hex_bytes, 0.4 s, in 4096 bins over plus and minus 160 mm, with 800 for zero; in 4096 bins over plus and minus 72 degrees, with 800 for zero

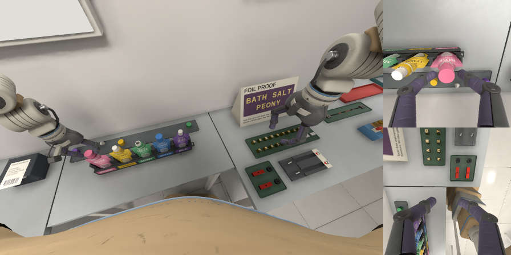R 278 344 219, 0 100 0, 26 0 -96, 41, tips 0 -29 146, 0 28 147. L -413 478 207, 0 100 0, -96 0 -30, 39, tips 0 28 146, 0 -27 147. Base. Head 0 55. Camera 644, 0 82 57, 100 0 0

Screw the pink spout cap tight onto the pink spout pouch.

800800800800800800AD38008008008008008008037FD800800800800C558007BF800800849800800800800800800
